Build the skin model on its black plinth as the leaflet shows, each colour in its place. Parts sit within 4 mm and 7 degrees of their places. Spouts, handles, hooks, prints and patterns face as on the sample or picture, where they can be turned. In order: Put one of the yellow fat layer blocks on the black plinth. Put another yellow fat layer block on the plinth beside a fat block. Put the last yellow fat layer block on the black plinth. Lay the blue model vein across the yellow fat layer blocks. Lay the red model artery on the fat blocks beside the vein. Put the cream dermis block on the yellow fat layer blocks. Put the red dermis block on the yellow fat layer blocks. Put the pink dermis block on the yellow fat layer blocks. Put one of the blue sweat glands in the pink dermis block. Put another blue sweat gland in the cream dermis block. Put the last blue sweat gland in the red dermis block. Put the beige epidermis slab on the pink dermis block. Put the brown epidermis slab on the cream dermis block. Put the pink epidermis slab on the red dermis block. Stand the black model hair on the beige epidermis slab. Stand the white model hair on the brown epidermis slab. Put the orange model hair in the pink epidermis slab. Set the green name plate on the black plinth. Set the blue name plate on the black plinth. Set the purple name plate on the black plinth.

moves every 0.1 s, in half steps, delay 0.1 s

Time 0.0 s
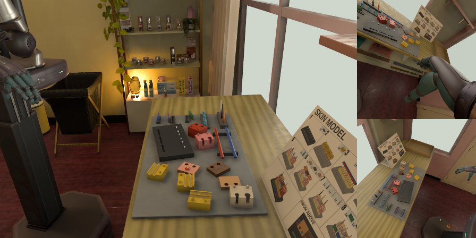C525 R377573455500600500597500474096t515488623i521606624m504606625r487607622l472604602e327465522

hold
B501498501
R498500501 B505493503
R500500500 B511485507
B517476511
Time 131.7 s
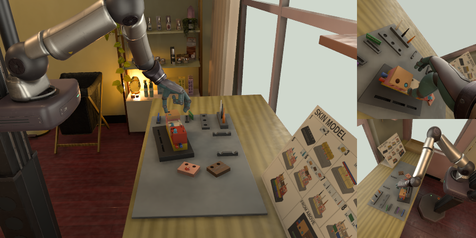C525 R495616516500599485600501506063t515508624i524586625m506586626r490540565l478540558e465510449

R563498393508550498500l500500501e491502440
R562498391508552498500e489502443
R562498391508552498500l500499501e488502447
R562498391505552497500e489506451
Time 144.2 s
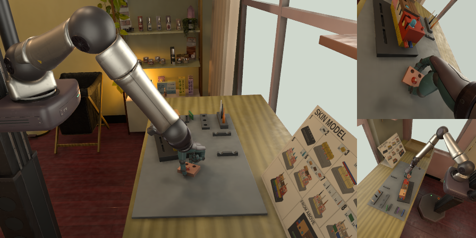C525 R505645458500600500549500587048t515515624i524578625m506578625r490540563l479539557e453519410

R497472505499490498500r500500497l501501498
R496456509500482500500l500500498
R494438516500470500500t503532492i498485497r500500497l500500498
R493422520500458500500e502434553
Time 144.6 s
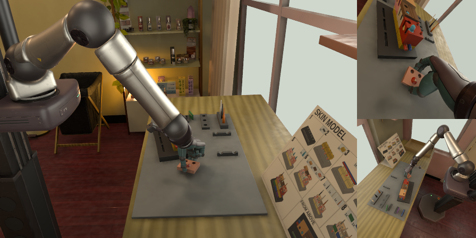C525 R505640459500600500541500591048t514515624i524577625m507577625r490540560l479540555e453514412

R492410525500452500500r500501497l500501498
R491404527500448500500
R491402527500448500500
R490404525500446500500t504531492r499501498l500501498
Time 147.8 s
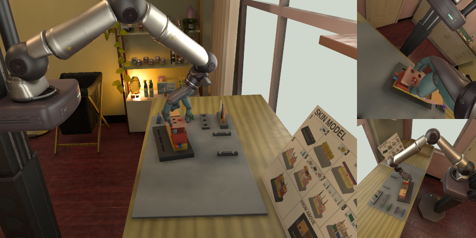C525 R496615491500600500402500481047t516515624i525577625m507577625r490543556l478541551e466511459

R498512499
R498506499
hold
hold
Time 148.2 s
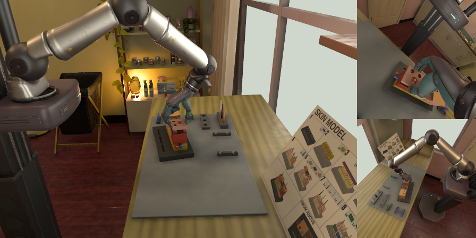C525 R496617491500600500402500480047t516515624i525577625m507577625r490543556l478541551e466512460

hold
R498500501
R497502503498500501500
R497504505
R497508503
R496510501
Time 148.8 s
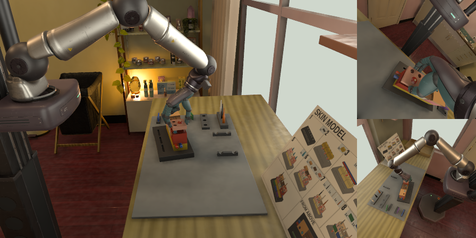C525 R496618492499600500402499480047t516515624i525577625m507577625r490543556l478541551e466513460

R498512499
R498512499
R498512499
R498512499
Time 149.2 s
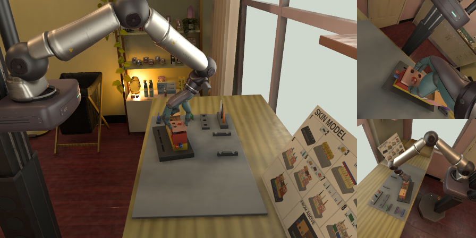C525 R496620492499600499402499480047t516515624i525577625m507577625r490543556l478541551e467514461

R498512499
R499512498
R498514499
R498512499
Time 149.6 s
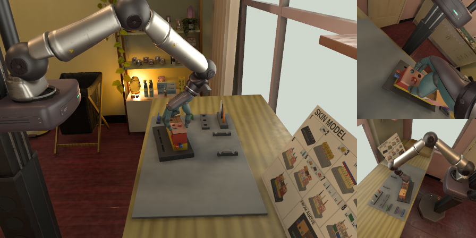C525 R496622492499600499402499480047t516515624i524577625m507577625r490543556l478541551e468516461

Rt501531492
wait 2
R498506499t500516498i499492499m499492499
R498502499t501500500i500499500m500499500
Rt500498500i500502500m500502500
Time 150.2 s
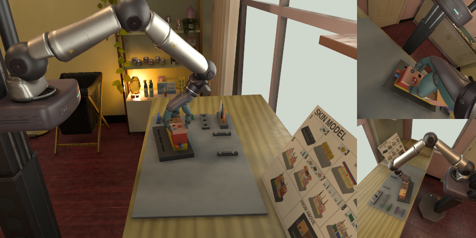C525 R496622492499600499402499480049t516514624i524578625m506578625r490543556l478541551e468516461

R498498499t500496500i500504500m500504500
R499488498t500492500i500508500m500508500r500499502l500499501
R499476498500502500500t499494500i499508500m500508500r500496504l501497503
R503464503500510500500t499497500i499504500m500504500r500499505l501498505
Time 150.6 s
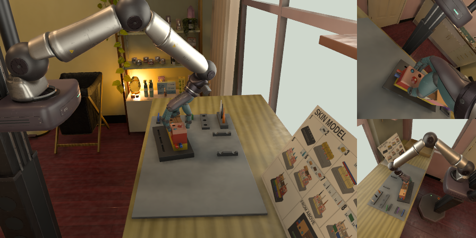C525 R496621493499600499402499480063t516507624i524585625m506585625r490542558l478540552e467515461

R509458512500518500500t499501500r500499503l500499503
R519464524500530500500i500499500m500499500r500501505l500500502
R527476532500540500500t500507500i500494500m500494500r500499506l500500504
R531488539501548502500t500513500i500488500m500488500r500499505
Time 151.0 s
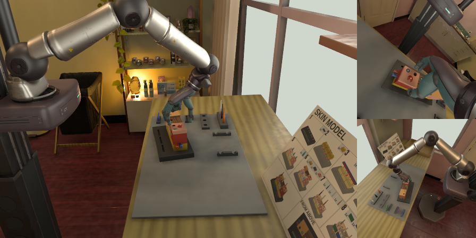C525 R498616496499600499400499494061t515509624i524585625m506585625r490541564l478539557e467514461

R533494541502552501500i500488500m500488500
R534498543502552501500t500511500i500488500m500488500
R534498543502552499500t500509500i500489500m500489500
R536498542500552500500t500509500i500495500m500495500
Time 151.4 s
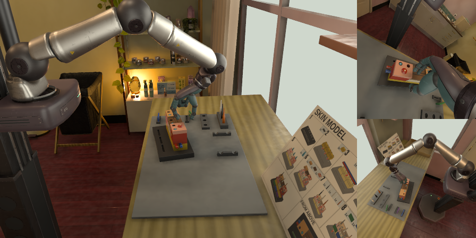C525 R504615503498600500402498522031t515523624i524569625m506569625r490540566l478539559e469519461

R536498542500554500500t500503500i500495500m500495500
R536498542501554502500t500503500m500498500
R534500543502554501500t500504499i500496499m500496499r500500499
R534500543502552499500t499500500i500499500m500499500r500501500
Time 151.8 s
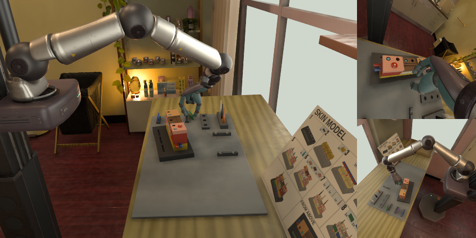C525 R509615509497600500411498546023t515527624i524565625m506565625r490540566l478539559e470521461

R536498542502552499500t500501500r500501500
R535498540502552499500r500500501
R533498541502554499500
R533498541502554499500
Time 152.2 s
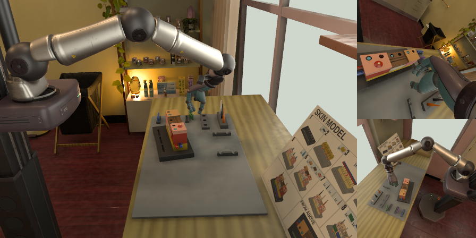C525 R516615517498600501430497572020t515529624i524564625m506564625r490540567l478539559e470524461

R534498543502554499500
R536498542502554499500r500500499
R536498542502552499500
R534498543502552499500
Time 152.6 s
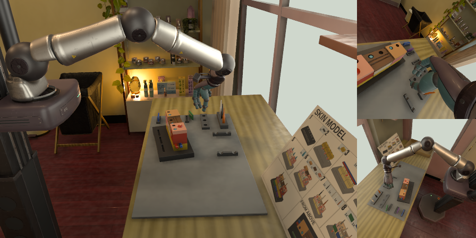C525 R522615524498600503454497589020t515529624i524564625m506564625r490540566l478539559e470524462

R534498543502552499500
R533498541502554499500
R533498541502554499500
R533498541502554499500
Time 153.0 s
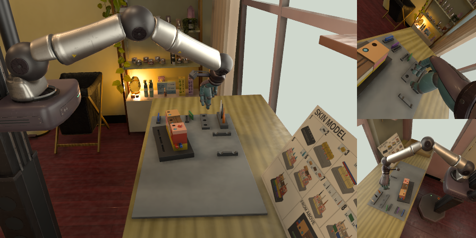C525 R527615531499600504481496598020t515529624i524564625m506564625r490540566l478539559e470522463

R536496542502554499500
R536496542501552498500
R534496543501552498500
R534498543501552498500
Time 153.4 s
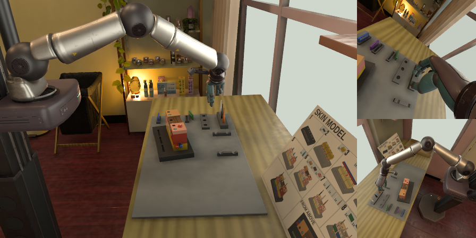C525 R533615538500600504510496599020t515529624i524564625m506564625r490540566l478539559e469521467

R534498543502554499500
R534498543501554498500
R534496543501554498500
R534496543501552498500
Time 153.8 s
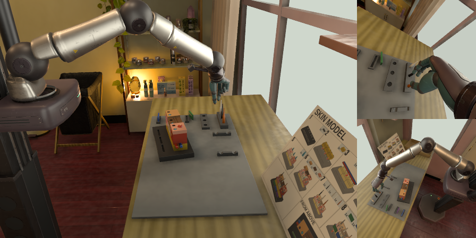C525 R538615544501600505535495594020t515529624i524564625m506564625r490540566l478539559e468519472

R534498543501552498500
R533502541501550498500
R528508536501546498500
R522518527501534498500
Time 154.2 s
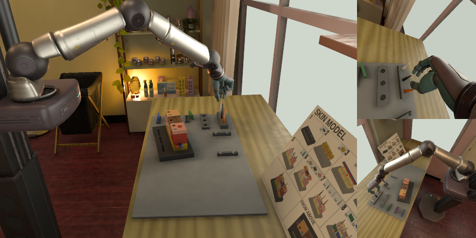C525 R544616551503600504562495578020t515529624i524564625m506564625r490540566l478539559e464519486

R513526517501522498500
R506528509
R501524502500506500500
R499514498
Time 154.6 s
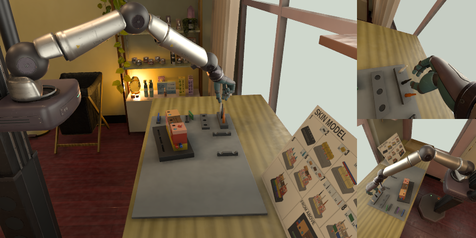C525 R546620554504600505569494572020t515529624i524564625m506564625r490540566l478539559e463522491

hold
hold
R498500499
hold
hold
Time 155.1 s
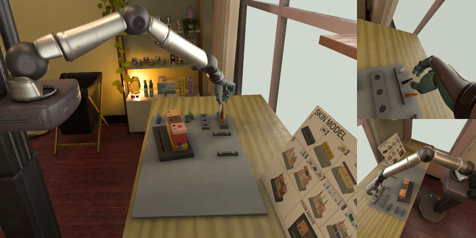C525 R547621554504600504570494571020t515529624i524564625m506564625r490540566l478539559e463523491

R496506499
R496516499501500498500
R496536499
R495552497
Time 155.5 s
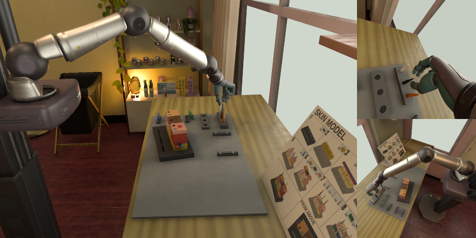C525 R546624554505600505570493571020t515529624i524564625m506564625r490540566l478539559e464525491

R497560497
R497558497t500505500i500495500m500495500
R498544499
R498530499t500505500i500494500m500495500
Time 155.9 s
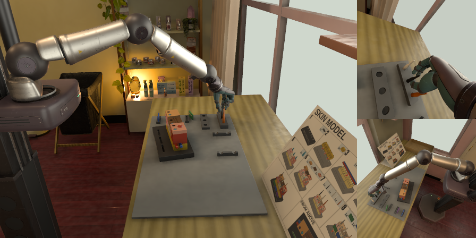C525 R546632554505600505570493571016t515531624i524562626m506562625r490540566l478539559e465530491

R498516499t500504500i500494500m500495500
Rt500504500i500494500m500495500
Rt500504500i500494500m500495500
Rt500501499i500498499m500499499
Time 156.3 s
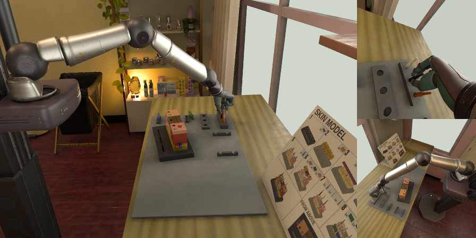C525 R546635554505600505570493571005t515535625i524555626m507556626r490540566l478539559e466534491

Rt500507497i499497498m500497498r500500499
Rt501513496i498496498m499495497r500500497l501500497
R498494499t501515495i498495498m499493497
R498488499i499494498r500500497
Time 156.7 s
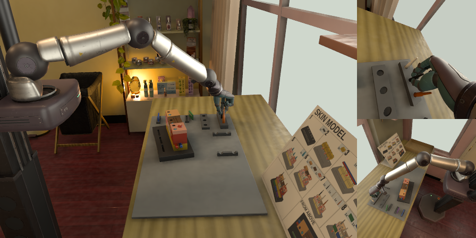C525 R546635554505600505570493571003t515538624i523555625m506556625r490540563l479539557e466534491

R497478497t500508497i499495498m500495497r500500497l501501498
R497468497m500495498l501501498e492478510
R495454495r500500497l500501498e490464509
R491442496r500500497l500500498e487452505
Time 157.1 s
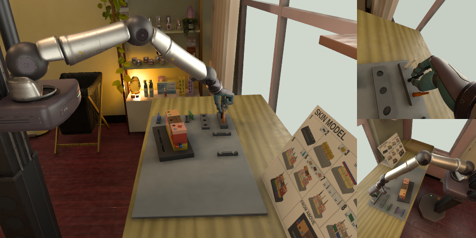C525 R546632554505600505570493571003t515537624i523554625m506556625r490540561l479540555e465532491

R477430490500502500500e482430496
R462422481500506500500r500501498l500501498e475408490
R439416471500510500500
R418414462498514501500
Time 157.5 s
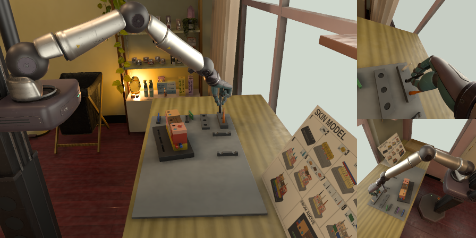C525 R541620552505600505571493570003t515537624i523554625m506556625r491541558l479541552e462517490

R401414454498516501500t501510497r499501499l500501499
R390418450499516502500t501511496i499495498m500494497
R385428447501518502500t501513496i499494498m500493497r499501499
R383440446501518502500r500501499
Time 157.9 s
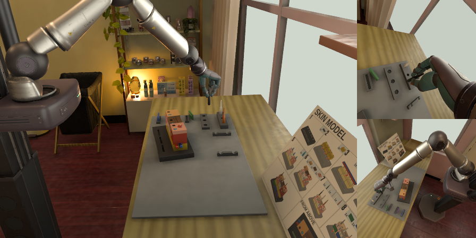C525 R526608545505600504577493563002t515538624i524554625m506556625r490542557l478542551e451496487

R383458446500518500500
R383474446498518501500r500501499
R383488448498518501500
R385494447499518502500
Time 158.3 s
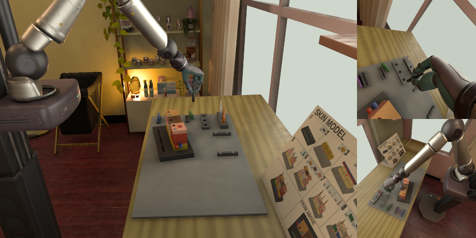C525 R508602537506600504583493555002t515538624i524554625m506556625r490543556l478542551e440483484

R389498448501518502500
R396498451501516502500
R413500459500514500500
R432502468498510501500
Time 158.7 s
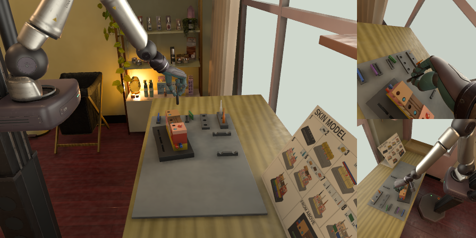C525 R491602530506600503588493547002t515538624i524554625m506556625r490543556l478542551e433476481

R455510479498506501500
R474516486500504500500
R486518493
R493516496
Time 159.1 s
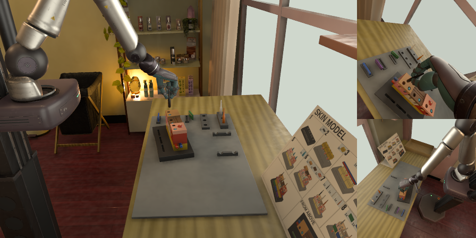C525 R486604527506600503589493544002t515538624i524554625m506556625r490543556l478542551e432476481

hold
hold
hold
R499500498
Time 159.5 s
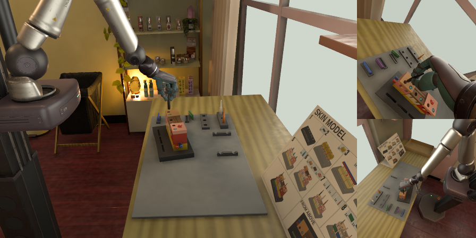C525 R485606527506600503589493544002t515538624i524554625m506556625r490543556l478542551e433477481

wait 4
R497498497
hold
hold
hold
R496502499501500502500
R494506500
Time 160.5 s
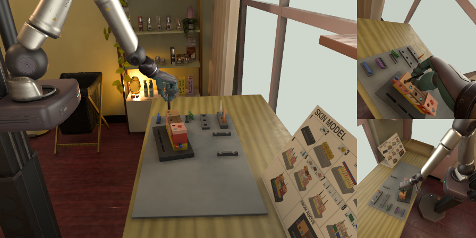C525 R486606527506600503589493544002t515538624i524554625m506556625r490543556l478542551e434477481

R494510502501500504500
R494510502
R496512499
R496512499
